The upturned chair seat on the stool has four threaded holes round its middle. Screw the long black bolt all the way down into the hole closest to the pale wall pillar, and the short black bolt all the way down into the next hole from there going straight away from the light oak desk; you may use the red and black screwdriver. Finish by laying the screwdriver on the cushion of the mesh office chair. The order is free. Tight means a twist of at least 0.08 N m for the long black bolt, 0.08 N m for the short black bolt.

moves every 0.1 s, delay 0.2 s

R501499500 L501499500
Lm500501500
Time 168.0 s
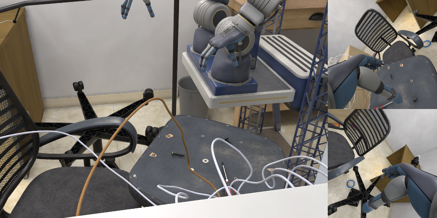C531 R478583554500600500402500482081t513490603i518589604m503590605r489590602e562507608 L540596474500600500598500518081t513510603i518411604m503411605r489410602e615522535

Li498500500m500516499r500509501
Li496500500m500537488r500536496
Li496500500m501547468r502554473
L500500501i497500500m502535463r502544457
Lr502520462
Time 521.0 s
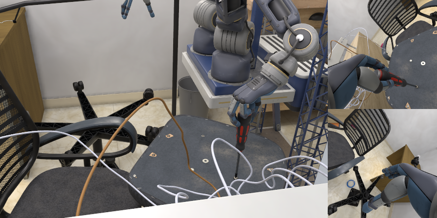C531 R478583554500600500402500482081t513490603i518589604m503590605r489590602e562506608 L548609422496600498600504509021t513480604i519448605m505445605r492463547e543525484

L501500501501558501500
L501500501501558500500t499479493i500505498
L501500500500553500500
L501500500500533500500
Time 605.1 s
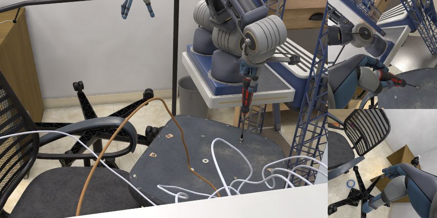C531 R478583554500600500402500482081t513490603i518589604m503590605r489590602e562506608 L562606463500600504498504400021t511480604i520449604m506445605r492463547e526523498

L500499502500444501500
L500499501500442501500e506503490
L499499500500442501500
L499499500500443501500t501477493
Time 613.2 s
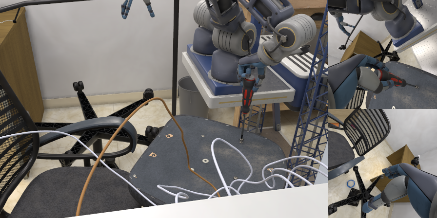C531 R478583554500600500402500482081t513490603i518589604m503590605r489590602e562506608 L561606463497600502575504434021t513480604i520448604m506445605r492464547e529524493

L500499500500443500500e489497515
L499499500500443500500e478501518
L499499499500446500500
L500500499499466501500
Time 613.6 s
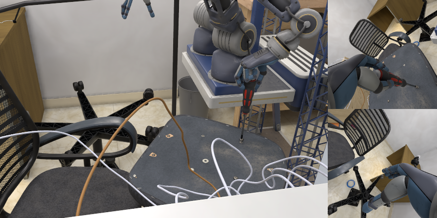C531 R478583554500600500402500482081t513490603i518589604m503590605r489590602e562506608 L560606463496600499599504516021t513480604i520448604m506445605r492464547e524524498

L501501500499492501500e495503501
L502501501500523500500
L501501502501547499500e527493483
L502500501500557500500
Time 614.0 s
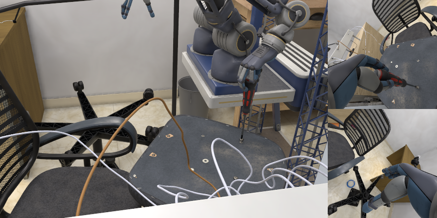C531 R478583554500600500402500482081t513490603i518589604m503590605r489590602e562506608 L560607462496600496587505549020t513480604i520448604m506445604r492463547e522524500

L502500501500559500500e516502482
L502500501500560500500
L502500501500559500500e500506491
L502500500500558501500
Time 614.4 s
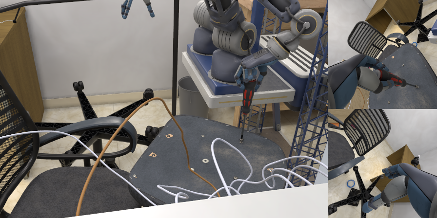C531 R478583554500600500402500482081t513490603i518589604m503590605r489590602e562506608 L561607463496600501595504468021t513480604i520448604m506445604r492463547e529524493

L502500500501558500500
L502500500500559500500
L502500499500555500500
L501500499500534500500
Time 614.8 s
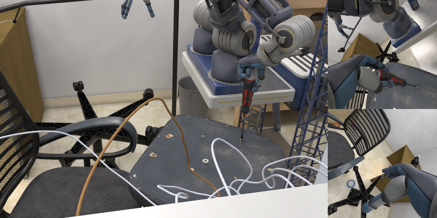C531 R478583554500600500402500482081t513490603i518589604m503590605r489590602e562506608 L561607463498600504536504407021t513480604i520448604m506445604r492463547e527524495

hold
L501500501500501500500
hold
hold
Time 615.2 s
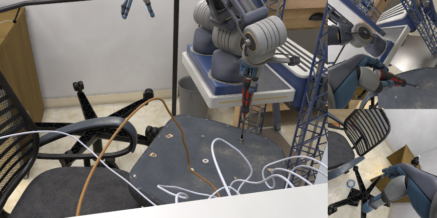C531 R478583554500600500402500482081t513490603i518589604m503590605r489590602e562506608 L562607463500600504496504400021t513480604i520448604m506445604r492463547e526522498

L501499500
L501498500500496500500
L500498501500476500500e500506490
L500499502500454500500
L500499502500444500500
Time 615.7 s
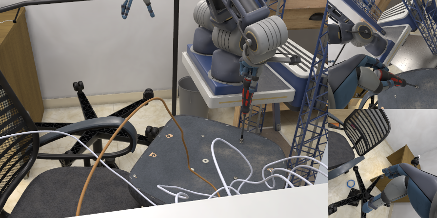C531 R478583554500600500402500482081t513490603i518589604m503590605r489590602e562506608 L561606463499600504511504401021t513480604i520448604m506445605r492463547e526523496

L500498501500442501500
L499499501500442501500e505499497
L499499500500443501500
L499499500500443500500e496496510
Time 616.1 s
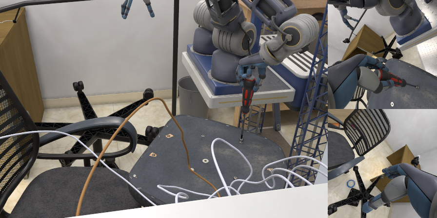C531 R478583554500600500402500482081t513490603i518589604m503590605r489590602e562506608 L561606463496600502582504443021t513480604i520448604m506445605r492463547e529524492

L500499500500442500500
L500499499500442500500e479502518
L500499499499447501500
L500500500499467501500
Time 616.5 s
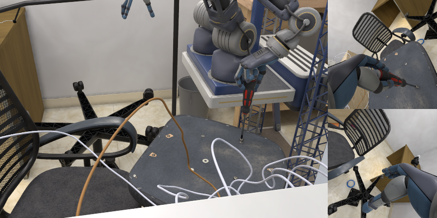C531 R478583554500600500402500482081t513490603i518589604m503590605r489590602e562506608 L560606463496600498596504527021t513480604i520448604m506445605r492463547e524523498

L500501500500492500500e493503501
L501501500501523499500e513497489
L501501502500547500500e527494483
L502500502500557501500
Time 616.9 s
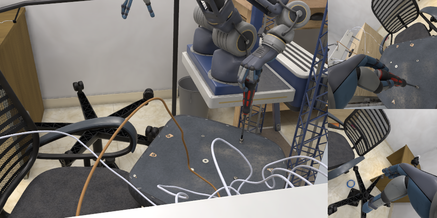C531 R478583554500600500402500482081t513490603i518589604m503590605r489590602e562506608 L560607462497600498591504541021t513480604i520448604m506445604r492464547e521524499

L502500501500559500500t499477493i499502500m499515494e517502483
L502500501500559500500
L502500501500559500500
L503501500500559500500e495504496
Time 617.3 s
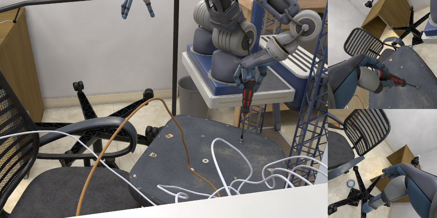C531 R478583554500600500402500482081t513490603i518589604m503590605r489590602e562506608 L561607463496600501591504458021t513479604i519447605m505445605r492463547e530524493

L503501499500559500500t499478493i500504499m499516493
L502501499501559500500
L501500499501555500500
L501499499500534500500
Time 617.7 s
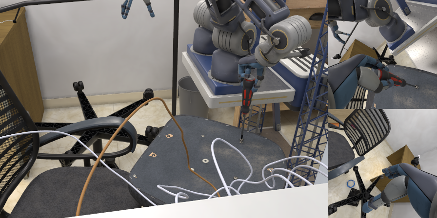C531 R478583554500600500402500482081t513490603i518589604m503590605r489590602e562506608 L562607463498600504526505404020t513479604i520447605m504445605r492463547e527524494

L501498500500509500500
L501498502500478500500
L500499502500454500500
L500499501500444500500e506506486
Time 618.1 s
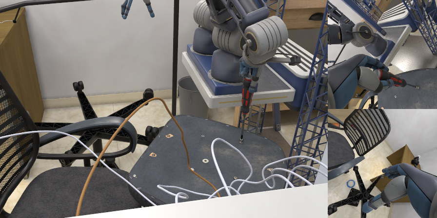C531 R478583554500600500402500482081t513490603i518589604m503590605r489590602e562506608 L562606463499600505511505401020t513479604i520448605m504445605r492463547e527523496

L499499501499442501500
L499499501499442501500
L499499500500442500500e501496504
L499499500500443500500
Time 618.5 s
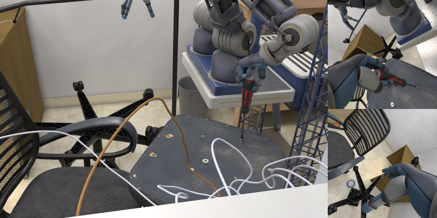C531 R478583554500600500402500482081t513490603i518589604m503590605r489590602e562506608 L561607463496600502582504443020t513479604i520448605m504445605r492463547e530524493

L499499500500443500500e488497514
L500499499500442501500e478502517
L500499499499446500500
L500500500499467500500t498479493m501517492
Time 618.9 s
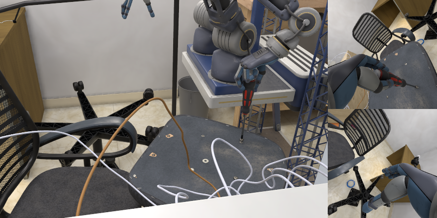C531 R478583554500600500402500482081t513490603i518589604m503590605r489590602e562506608 L560607463496600498596505527020t513479604i520448605m504445605r492463547e524523498

L501501500500493500500e494503500
L502501501500523500500
L501501502500546500500e528493483
L502501501500557500500i499503499m498516493
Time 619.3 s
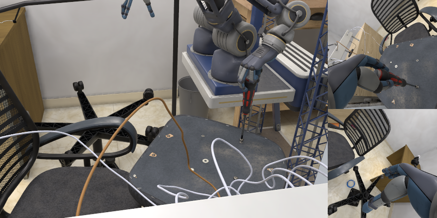C531 R478583554500600500402500482081t513490603i518589604m503590605r489590602e562506608 L560607462496600497591505541020t512479604i520448605m507445605r492463547e522524500

L502501501500559500500e516503481
L502501501500560500500
L502501501501560500500
L502501500501559500500t501478493m498517492e495505496
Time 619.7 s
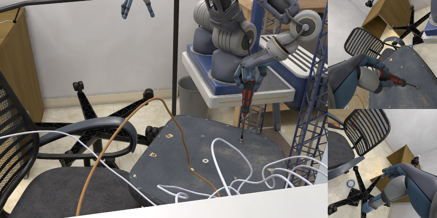C531 R478583554500600500402500482081t513490603i518589604m503590605r489590602e562506608 L561607463496600501591504459020t511480604i520448605m507445605r492463547e530524493

L503501499500559500500
L502500499500560500500
L501500499500556500500
L501500499500535500500
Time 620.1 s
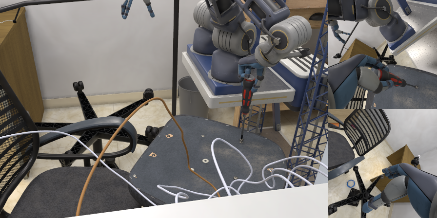C531 R478583554500600500402500482081t513490603i518589604m503590605r489590602e562506608 L562607463499600504527504404020t512480604i520448605m507445605r492463547e527524495

L501500500500513500500
hold
hold
L501499500t502478493
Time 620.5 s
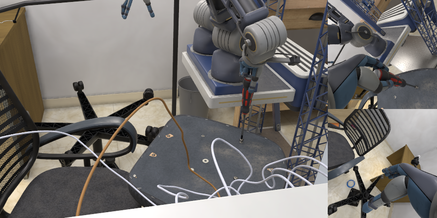C531 R478583554500600500402500482081t513490603i518589604m503590605r489590602e562506608 L562607463500600504496504400020t512480604i520448605m507445605r492463547e526523498

L501498500500497501500
L500498501500477501500
L500499501500454500500e503508484
L500499501500444500500
L499499501500442501500
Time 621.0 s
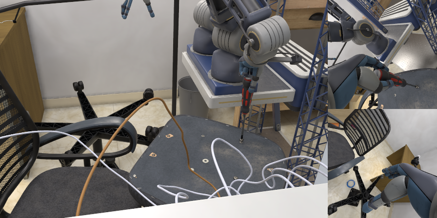C531 R478583554500600500402500482081t513490603i518589604m503590605r489590602e562506608 L561607463499600504520504402021t512480604i520448605m507445605r492463547e527524494

L499499501500442501500
L500499500500443500500e501497504
L499498500500443500500t503478493
L499499500500442500500e488497515
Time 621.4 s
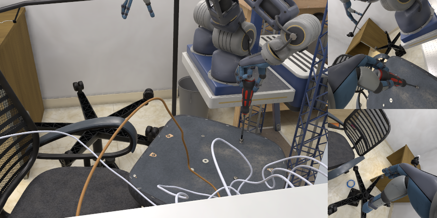C531 R478583554500600500402500482081t513490603i518589604m503590605r489590602e562506608 L561607463496600502588505453021t512480604i520448605m507445605r492464547e530524493

L500499500499442500500e478502517
L500499499499447500500
L500500499500467501500
L500501500500492501500
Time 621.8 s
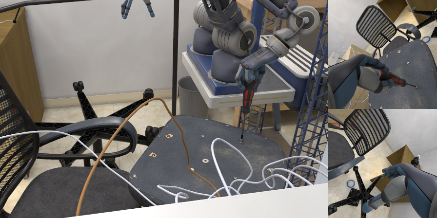C531 R478583554500600500402500482081t513490603i518589604m503590605r489590602e562506608 L560607463496600497593504536021t514480604i520448605m507445605r492464547e521524500

L501501501500523500500e515496490
L501501502500547499500
L502500501500557500500e525498480
L502500501500559500500
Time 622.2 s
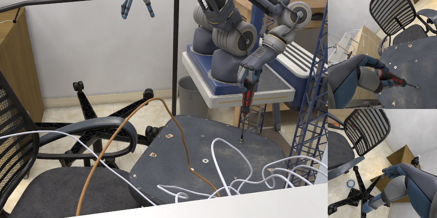C531 R478583554500600500402500482081t513490603i518589604m503590605r489590602e562506608 L560607462496600498594505532021t514480604i520448605m507445605r492464547e525523498

L503501501500559500500
L503500501500559500500e500506490
L502500500501559500500
L502501500501559500500
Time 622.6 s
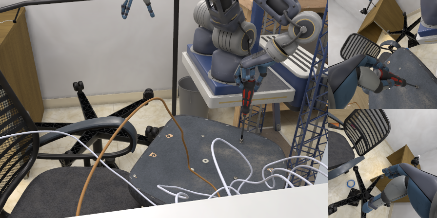C531 R478583554500600500402500482081t513490603i518589604m503590605r489590602e562506608 L561607463496600501586504449021t514480604i520448605m507445605r492464547e530524493

L502500499500559500500
L502500499500555500500
L501499499500535500500
L501498500500509500500
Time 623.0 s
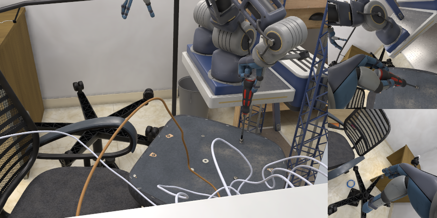C531 R478583554500600500402500482081t513490603i518589604m503590605r489590602e562506608 L561607463499600504516504401021t514480604i520448605m507445605r492464547e527523496

L500498501500478500500t499478493
L500498502500453500500e504507484
L500499501500443500500
L499499501500442501500
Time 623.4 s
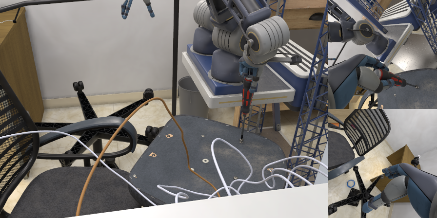C531 R478583554500600500402500482081t513490603i518589604m503590605r489590602e562506608 L561607463499600504520504402021t514480604i520448605m507445605r492464547e527524494

L499499501500443501500
L500499500500443500500e502497505
L500499500500442500500e495497510
L499499500499442500500
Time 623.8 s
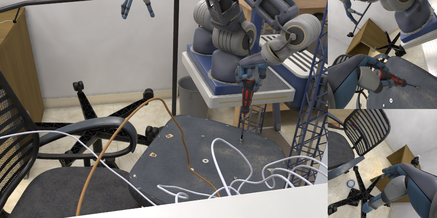C531 R478583554500600500402500482081t513490603i518589604m503590605r489590602e562506608 L561607463496600502588505452021t513480604i520448605m507445605r492464547e530524493

L499499500499443500500e479500519
L500499499500447501500
L500500499500467501500
L500501500500492500500
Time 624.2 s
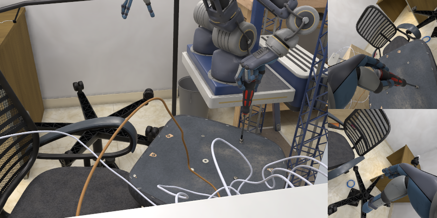C531 R478583554500600500402500482081t513490603i518589604m503590605r489590602e562506608 L560607463496600497593505536021t513480604i520448605m507445605r492464547e521524500

L501501501500522500500e514497491
L502501502500547500500
L502500502500557500500e526497480
L502500501500559500500
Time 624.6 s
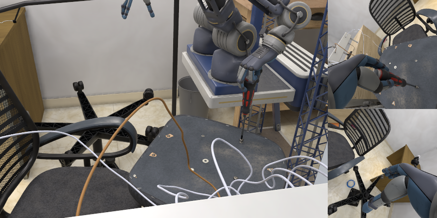C531 R478583554500600500402500482081t513490603i518589604m503590605r489590602e562506608 L560607462496600498594505533021t513480604i520448605m507445605r492464547e526523498

L502500501500560500500e506506484
L503500501500559500500
L503500500500559500500
L502500499500559500500
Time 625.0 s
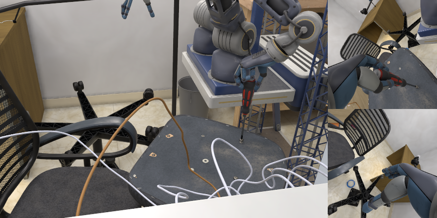C531 R478583554500600500402500482081t513490603i518589604m503590605r489590602e562506608 L561607463496600501585504448021t513480604i520448605m507445605r492464547e530524492

L502500499501559500500e489500510
L502500499501554500500
L501500499500534500500
L501500500500513500500
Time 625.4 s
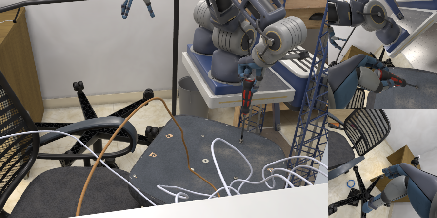C531 R478583554500600500402500482081t513490603i518589604m503590605r489590602e562506608 L562607463499600505516505401021t513480604i520448605m507445605r492464547e526524496

hold
hold
L500499501
L500498501500496500500
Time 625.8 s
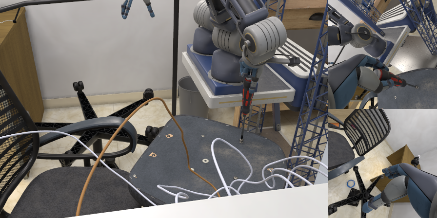C531 R478583554500600500402500482081t513490603i518589604m503590605r489590602e562506608 L562607463500600505495505400021t513480604i520448605m507445605r492464547e526523498

L500498501500475500500
L500499501500454500500
L500499501500444500500
L500499501499442501500
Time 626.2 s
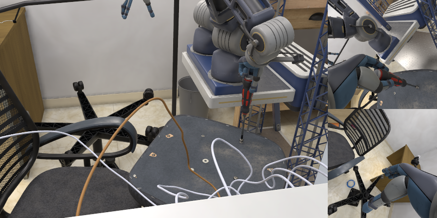C531 R478583554500600500402500482081t513490603i518589604m503590605r489590602e562506608 L561607463499600504530505405021t513480604i520448605m507445605r492464547e527524494

L500498501499442501500e505499499
L500498501500442500500
L499499500500443500500
L499499499500443501500e490496515
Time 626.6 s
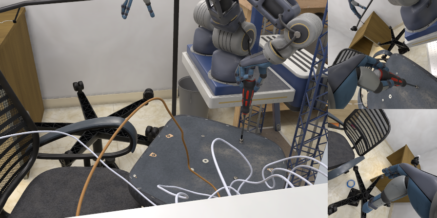C531 R478583554500600500402500482081t513490603i518589604m503590605r489590602e562506608 L561607463496600501593504463021t513480604i520448605m507445605r492464547e530524493

L499499499500442501500
L500499499500446500500e470506518
L500500500500467500500
L500502500500493500500
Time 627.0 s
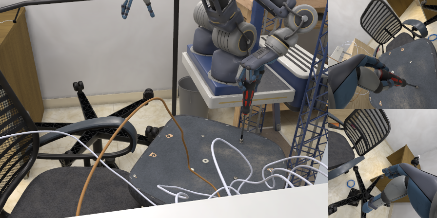C531 R478583554500600500402500482081t513490603i518589604m503590605r489590602e562506608 L560607462496600497589505545021t513480604i520448605m507445605r492464547e522524501

L501501501500523500500e517495491
L502500502500547500500e528494483
L502501502500557500500
L502500501500559500500e516502482
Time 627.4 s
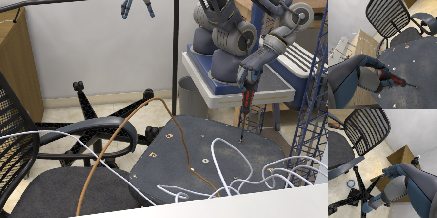C531 R478583554500600500402500482081t513490603i518589604m503590605r489590602e562506608 L560607463496600498597505522021t513480604i520448605m507445605r492464547e526523498

L502500501500560500500
L503501501500559500500
L503500500500558500500e495505496
L502500499501559500500
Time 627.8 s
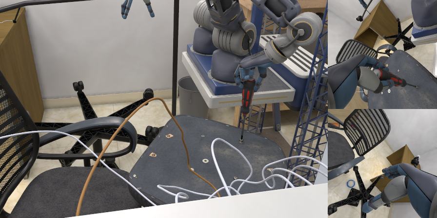C531 R478583554500600500402500482081t513490603i518589604m503590605r489590602e562506608 L561607463496600502580504439021t513480604i520448605m507445605r492464547e530524493

L502501499501559500500
L502500499500555500500
L501499499500535500500
L500498500500509500500
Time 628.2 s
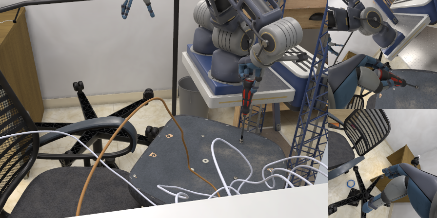C531 R478583554500600500402500482081t513490603i518589604m503590605r489590602e562506608 L562607463499600504507504400021t513480604i520448605m507445605r492464547e527523496

L500498501500478500500
L500498502500454500500
L500499502500444500500e506506486
L500499501500442501500
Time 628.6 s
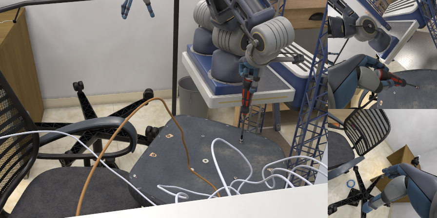C531 R478583554500600500402500482081t513490603i518589604m503590605r489590602e562506608 L561607463499600504531504405021t513480604i520448605m507445605r492464547e528524494

L499499500500442501500
L499499500499443500500e502495505
L499499500500443500500
L500499500500442500500e489497516
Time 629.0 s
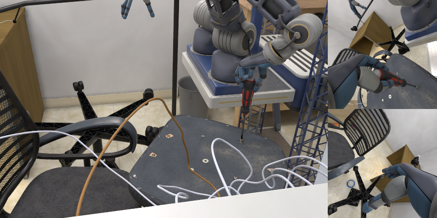C531 R478583554500600500402500482081t513490603i518589604m503590605r489590602e562506608 L561607463496600501593504462021t513480604i520448605m507445605r492464547e530524493

L500499500500442500500
L499499500499447501500e471506519
L500500500499467501500
L501501500500492500500
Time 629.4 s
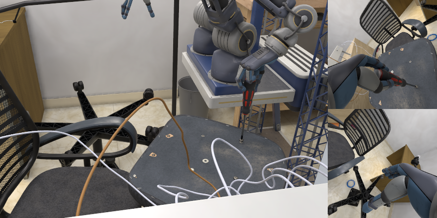C531 R478583554500600500402500482081t513490603i518589604m503590605r489590602e562506608 L560607463496600497589505545021t513480604i520448605m507445605r492464547e522524501

L501501500501523500500
L501501501500547500500e528494483
L502500501500557500500
L502500502500559500500e515503481
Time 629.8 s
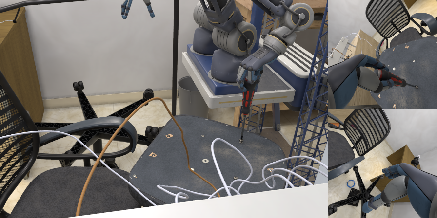C531 R478583554500600500402500482081t513490603i518589604m503590605r489590602e562506608 L560607463496600498597505522021t513480604i520448605m507445605r492464547e526523498

L503500501500560500500
L503500500500559500500t501478493i500502499
L502500500500559500500e495505497
L502500500500559500500
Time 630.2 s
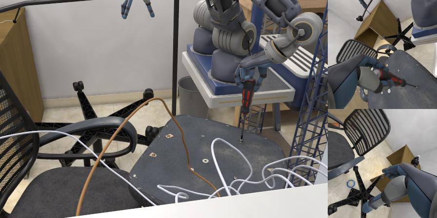C531 R478583554500600500402500482081t513490603i518589604m503590605r489590602e562506608 L561607463496600502579504439021t513480604i520448605m507445605r492464547e530524493

L502500500501558500500
L502500499501554500500
L501500499500534500500
L501500500500513500500
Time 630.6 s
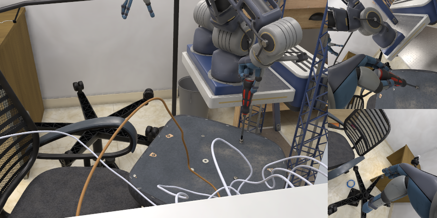C531 R478583554500600500402500482081t513490603i518589604m503590605r489590602e562506608 L562607463499600505507505400021t514480604i521448605m507445605r492464547e527523496

L501500501500502500500
hold
hold
L501499500
L501498500500496500500
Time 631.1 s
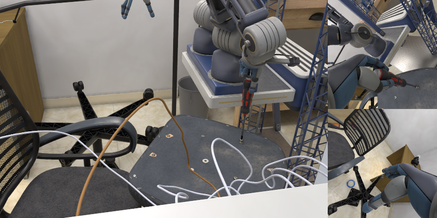C531 R478583554500600500402500482081t513490603i518589604m503590605r489590602e562506608 L562607463500600505496505400021t514480604i521448605m507445605r492464547e526523498

L500498501500476500500
L500499502500454500500
L500499502500444500500e506505486
L499498501500442501500
